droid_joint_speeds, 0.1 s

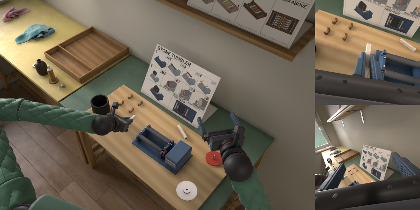R joints 57 33 -13 134 -123 75 24, 660 -142 447, 75 66 -7, 66 -75 2, 110. L joints 117 68 -118 136 -138 61 79, 697 287 131, 79 -7 -61, -8 -100 0, 11. Torso joints 465. Base. Camera -13 -311 1248, 57 35 -74, 52 -86 0

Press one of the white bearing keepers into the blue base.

[0.01, 0.00, 0.00, 0.00, 0.00, 0.01, 0.01, 0.00, -0.14, -0.37, 0.06, -0.10, -0.08, -0.04, 0.16, 1.00, 0.000, 0.000, 0.000, 0.00]
